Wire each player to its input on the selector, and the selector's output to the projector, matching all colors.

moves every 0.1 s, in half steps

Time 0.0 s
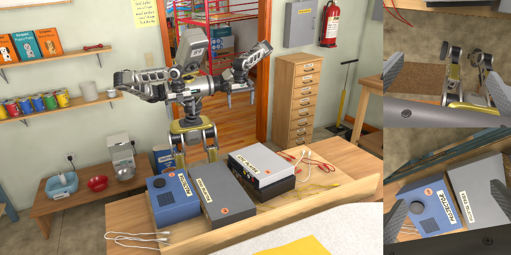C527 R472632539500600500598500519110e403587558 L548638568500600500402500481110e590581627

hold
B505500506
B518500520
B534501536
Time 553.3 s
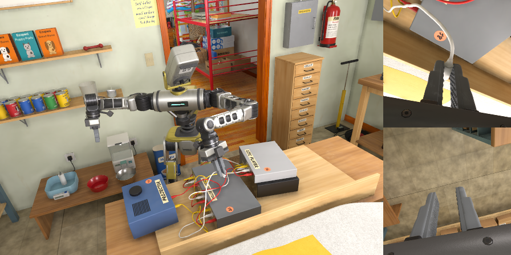C527 R357659542493599484535488407024e335635611 L511667465521592467583501555010e552627531

L450456517498582499500
L445472519498582499500
L442486521498582499500e519496511
L438496524496582500500
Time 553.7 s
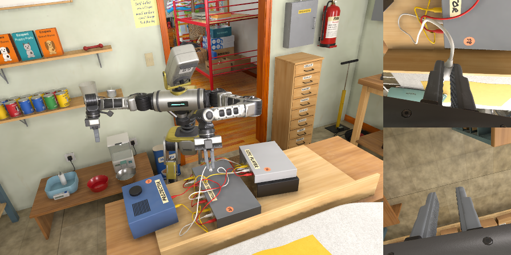C527 R357659542493599484535488407024e335635611 L501662468502591459600500505010e557626533

L437498526497582501500
L436500528497582501500
L438502529497582501500
L437506532497580501500
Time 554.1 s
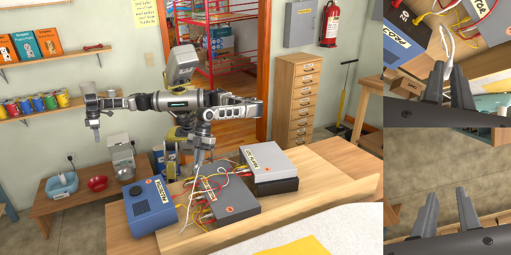C527 R357659542493599484535488407024e335635611 L486662475475590465581500441010e558628534

L435516532499578502500
L435538527499566502500
L436558523499550502500
L442572520499536502500
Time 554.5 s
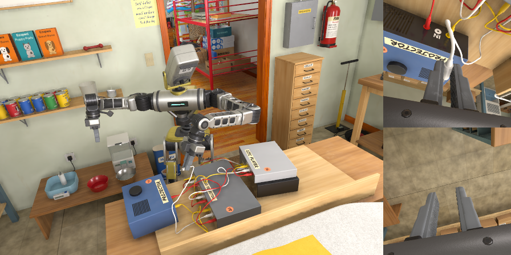C527 R357659542493599484535488407024e335635611 L472671481461590479548500412010e554634531

L449574516499526502500
L457566511499520502500
L467552509500514500500
L482528505500508500500
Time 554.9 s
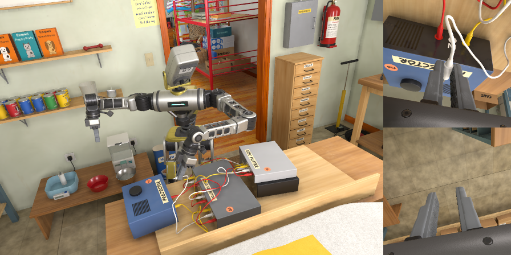C527 R357659542493599484535488407024e335635611 L464684483458589484536500407010e549641529

L495508502
L500500500
hold
R503502497 L500504500
R516506483502504496500 L504520500
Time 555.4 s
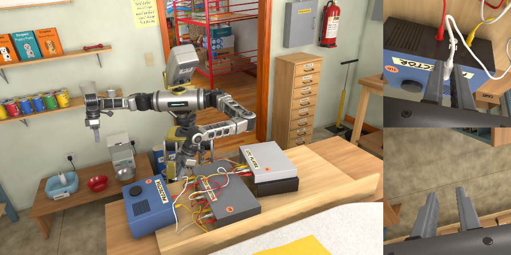C527 R357659542493599484535488407024e335635611 L464684483458589484536500407010e549642529

R534514465503508493500 L510542498
R559522439508512488500 L511556496e510520507
R579530420510516483500 L510560493e505520504
R589534411509518480500 L502556490
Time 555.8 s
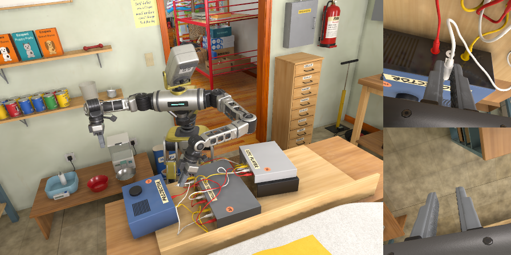C527 R369663530501599490526490404024e337636595 L466695483458589484536500407010e550646530

R590534410509520480500 L496548489
R591534408507520481500 L489538490
R592534406505520480500 L490534489
R591534408506518478500 L494520493
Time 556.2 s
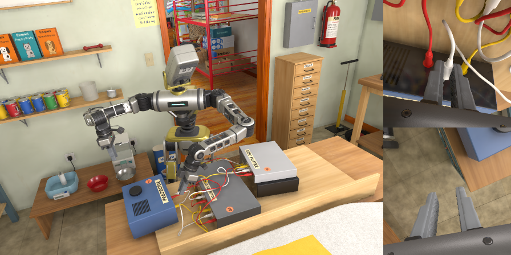C527 R388671511514599495511493401024e346640572 L464704480458589484536500407010e547650529

R591534408506518478540 L499506497
R592532406503518479540
R591532403503518479540
R591532403501518478524
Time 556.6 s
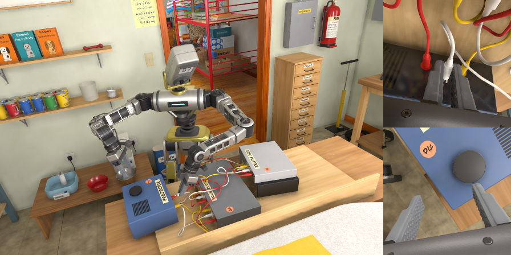C527 R406677493527596496499496400065e360644555 L464705480458589484536500407010e547650529

R588532404501518478500
R588532404499518478500
R584532409498518479500
R562540432498514486500
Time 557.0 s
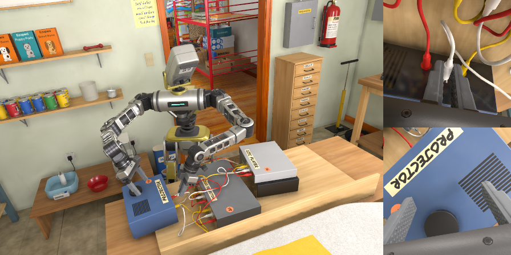C527 R427685471543590494484501401088e380647542 L464705480458589484536500407010e547650529

R535548457497508492500
R512550479
R503542493
R499534497498500499500
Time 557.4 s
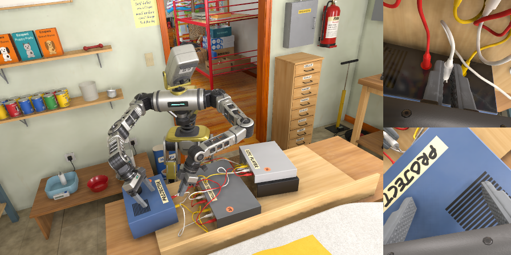C527 R432695466546589491481500402088e388650540 L464705480458589484536500407010e547650529

R498526499
R498518499
hold
hold
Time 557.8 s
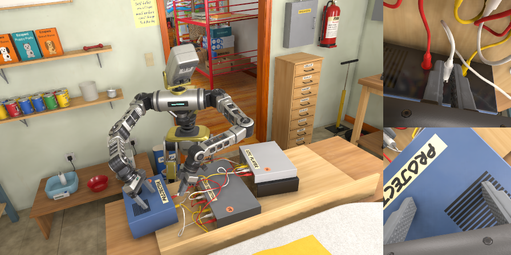C527 R432696466547588492481501402088e389651540 L464704480458589484536500407010e547650529

hold
R498518499
hold
L499502497
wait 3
R498522499
R498526499
hold
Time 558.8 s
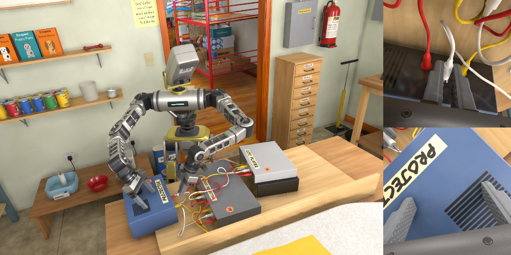C527 R432696466547588492481501402088e389651540 L464705480458589484536500407010e547651529

hold
L499504497506500487500
L497506497509500476500
L484508492508500477500
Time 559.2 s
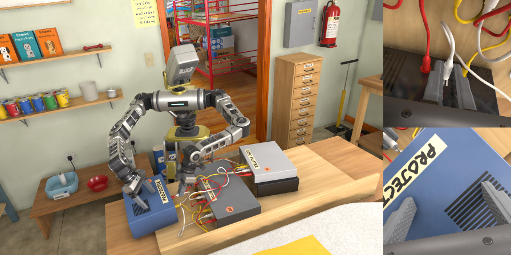C527 R432696466547588492481502402088e389651540 L463705480467594488536500407010e542649527

L475514488504500486500
L480520491
L492526494
L499528497
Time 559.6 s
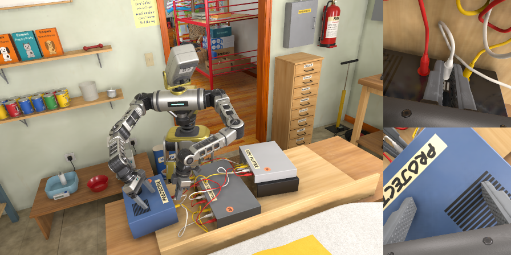C527 R432696466547588492481502402088e389651540 L460710478471595489535500407010e535649526

L499526497
L494518495
L490508493
L491502496
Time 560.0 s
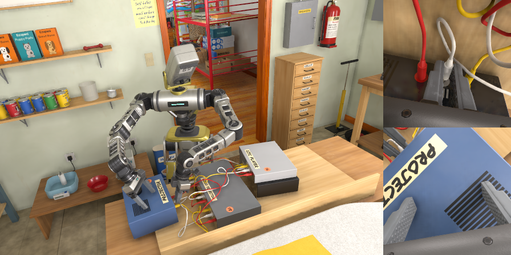C527 R432696466547588492481502402088e389651540 L459713478471595489536500407010e533651526

hold
hold
R500528500 L487500494
R504530502 L477500492
R507534503 L472500489
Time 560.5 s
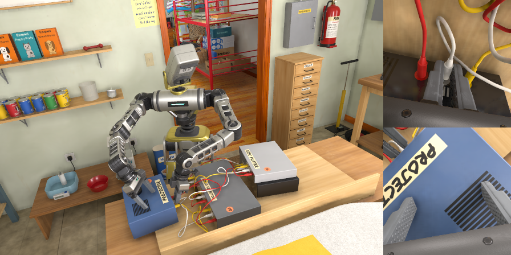C527 R432696466547588492481501402087e389651540 L458713477472595489536500407010e531651525

R513538506 L472500489
R513540506 L472500489
hold
hold
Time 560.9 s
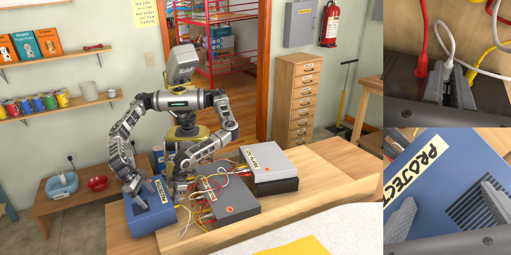C527 R432696466546588491481501402086e389651540 L456713477473596490536500407010e528651525

hold
R515540507 L481500493498502504500
R515542507 L482502492497504505500
L482502492498504510500
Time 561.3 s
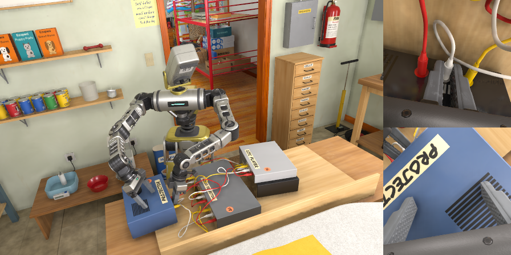C527 R432696466546588491481500402086e389651540 L456713477472596490534500406010e528651525

L482502492497502512500
L482504492495500511500
hold
L484502492498500504500
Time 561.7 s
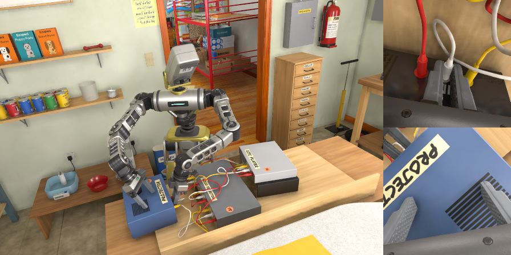C527 R432696466546588491481500402086e389651540 L456713477469594489534500406010e530652525

L484500492502500496500
L484498492503500495500
L484498492501500494500
L482498492500500496500
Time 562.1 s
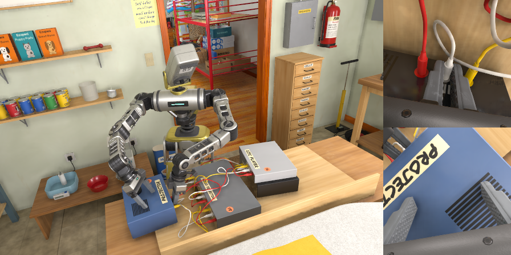C527 R432696466546588491481501402086e388651540 L456713477475597491534500406010e527651525

hold
L482500492497500505500
L484500492496500509500
L484500492495500511500
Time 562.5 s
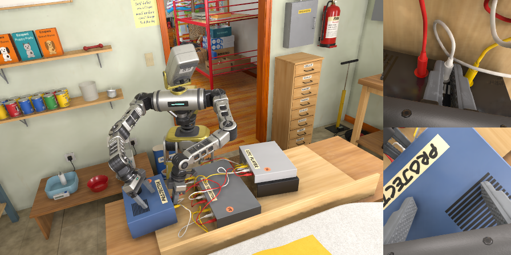C527 R432696466546588491481501402086e389651540 L456713477475596491534500406010e526651525

L482500492495500511500
hold
L480500491
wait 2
R512542508 L485500493
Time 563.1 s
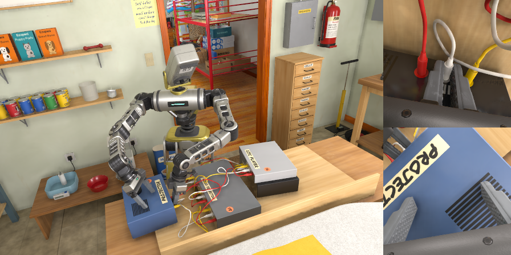C527 R432696466546588491481500402086e389651540 L456713477473596491534500406010e527651525

R510542507 L491500496
R504540506 L496500498
R499538506 L502500501
R497536507
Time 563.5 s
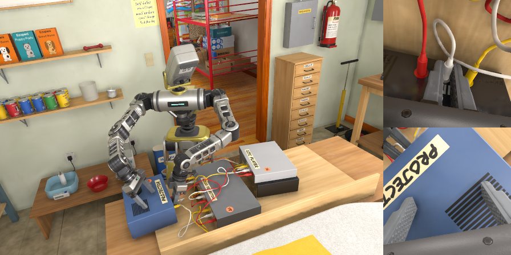C527 R432696466548588492481501402087e388651540 L456713477471595489534500406010e529651525

L503500499
hold
hold
hold
R499534506 L503500499500500500514
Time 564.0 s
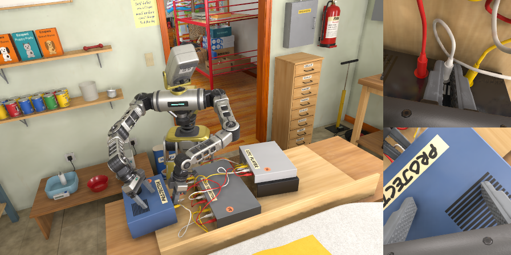C527 R432696466548587491480501402087e387651540 L456713477471595489534500406010e529652525

R500516504
R500494500499500506523 L504496500
R500470500 L510476502
R496444498497506503500 L518450508500502500500
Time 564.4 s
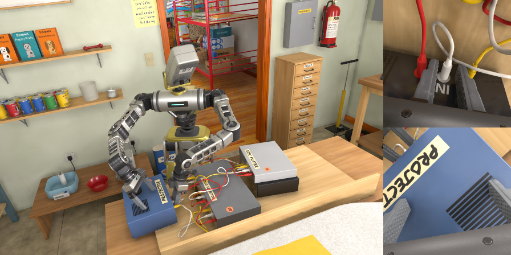C527 R432694466546588492480501402110e387650540 L457711477471595489534500406024e531651525

R483438499499532506500 L542430519502508496500
R469444496502560510500 L564420528502514492500
R460456497506574511500 L581414535501520489500
R458464500508578512500 L592414540499524488500
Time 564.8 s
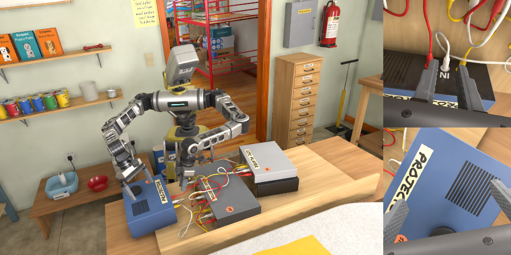C527 R426682466535591478446500416110e379645543 L469694482474596492525498403024e543642527

R457478502510580511500 L603424545500526487500
R457488502514582509500 L612436549500528485500
R456496504515582507500 L618454550499532484500
R458500505515582507500 L623466553497534483500
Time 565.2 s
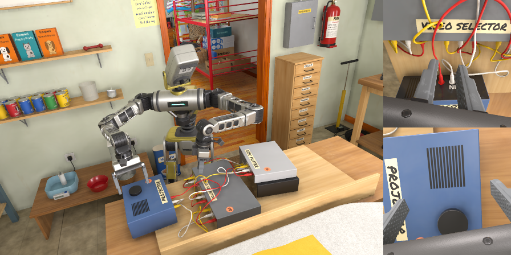C527 R418678466515595472412500453110e376640544 L489681491482598494508496400024e561635535

R457500507515582505500 L625470553497534483500e585480568
R459502508515582500500 L625470553497532483500
R461502508514582498500 L625472553496532485500
R463502509515580496500 L624470551494534484500
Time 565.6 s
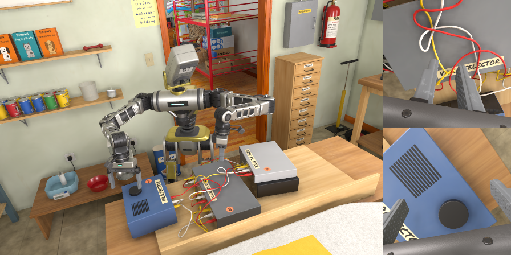C527 R408679468497598481402501519110e379638542 L518674503493600493480492402024e578632551

R465500510516580494500 L624466551493534486500
R465502510514580493500 L622462550491534485500
R465502510512582492500 L619458548491532487500
R467510509510580489500 L610454544492530488500
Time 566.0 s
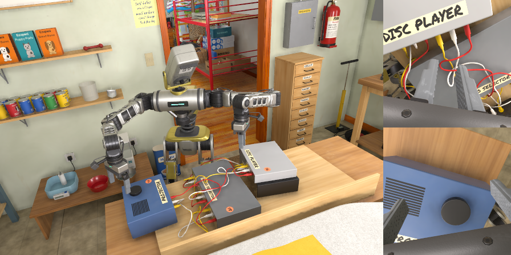C527 R401679470494600494430500571110e382636541 L544665514500599487457489411024e590633571

R472544507507568490500 L587462536493524490500
R476586504506554492500 L561474526494516493500
R486610502504534495500 L532486512497508497500
R493610501502518496500
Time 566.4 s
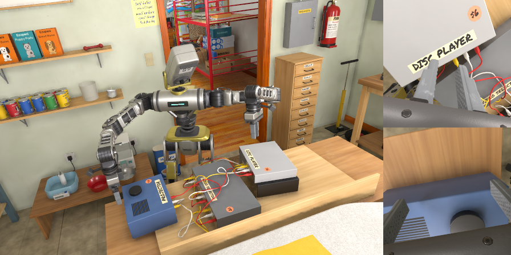C527 R396694471499600500464500593110e382644541 L558659519503598483445487418024e593634583

R500598500
R502580501
R510548502
R517520506
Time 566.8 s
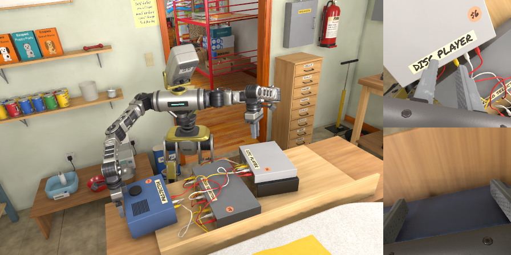C527 R396710471500600501466499594110e383651542 L558659519503599483445487417024e593634583

R515504505
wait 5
L502500501
hold
hold
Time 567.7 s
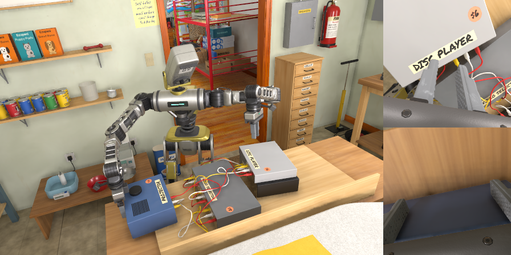C527 R397711472500600500466500594110e383652542 L558659519503599483445488417024e593634583

L502500501
hold
R508500502
R517500506
R531500510
R544502514
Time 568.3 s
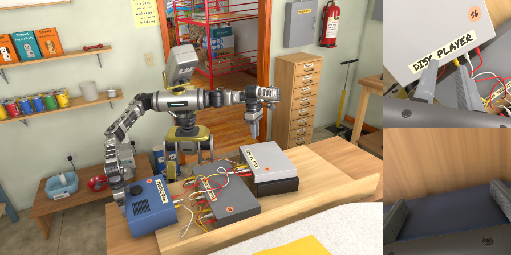C527 R398711472500600500467500594110e382652543 L557659519503599483445488417024e593634583

R555502514
R567502518
R578502516 L506502501
R585506517
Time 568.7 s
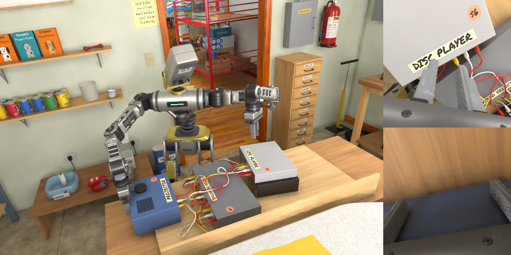C527 R404710475500600500470500595109e381653543 L557659519503598483445488417024e593634583

R580506517
R578508518
R569504517
R555504514 L502502501
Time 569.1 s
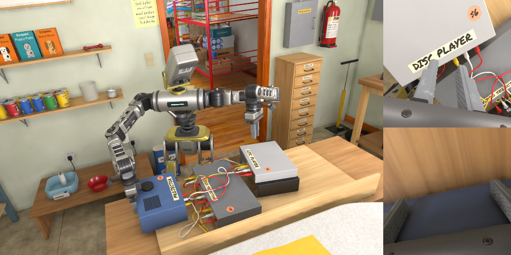C527 R411711477501600500471500596110e382654543 L558659519503599483445488417024e593634583

L502502501
hold
hold
hold
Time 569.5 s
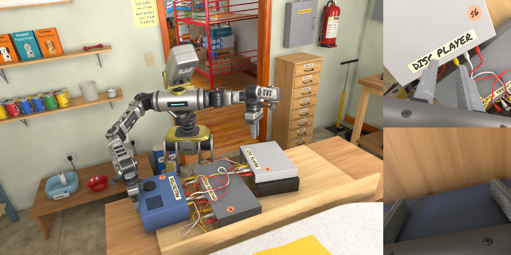C527 R413711477501600500470500595110e383654543 L558659519503599483445488417024e593634583

hold
hold
hold
hold
R517492506
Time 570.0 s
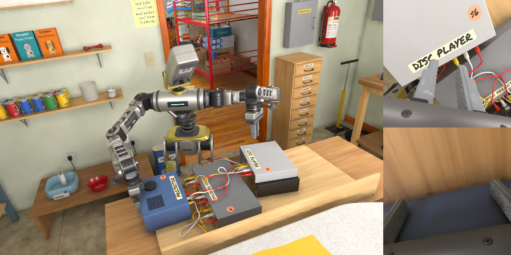C527 R414712477501600500470500595110e383654543 L558659519503599483445488417024e593634583

R517486506
R519482507
R518482504
R516484503
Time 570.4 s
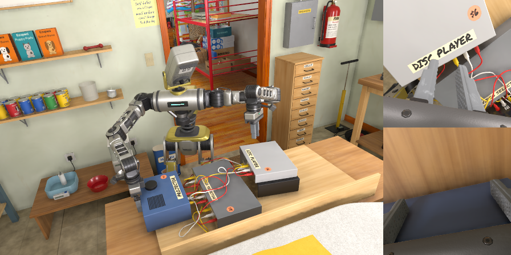C527 R415710478500600501469499595110e384654542 L558659519503599483445488417024e593634583

L502500501
hold
hold
R521492503
R526492505
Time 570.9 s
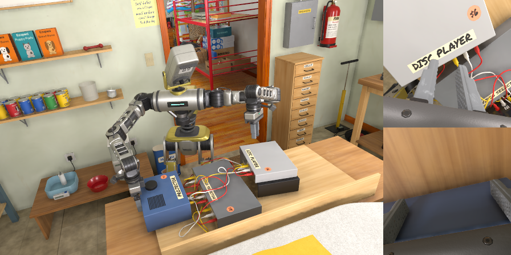C527 R415709478499600501469499595110e384653542 L558659519503599483445488417024e593634583

R526494505
hold
hold
hold
R513502501
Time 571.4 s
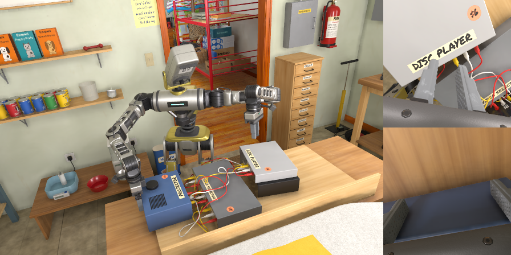C527 R416709478500600501469499595110e384653542 L558659519503599483445488417024e593634583

R506508501
R496510498
R485508493
R477484492
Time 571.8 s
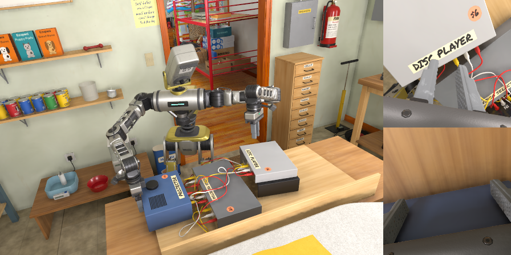C527 R415711477500600500467500594110e384654542 L558659519503599483445487417024e593634583

R477454492
R481432493
R485418493
R492404494
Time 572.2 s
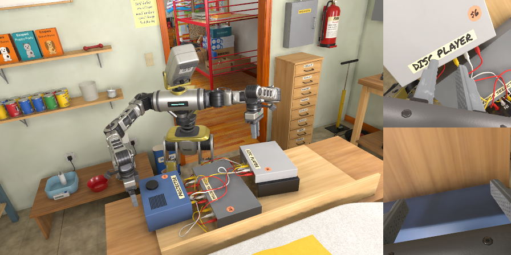C527 R411700476500600500466500594110e382647542 L558659519503599483445488417024e593634583

R496394494
R502388492
R503384493
R505384494
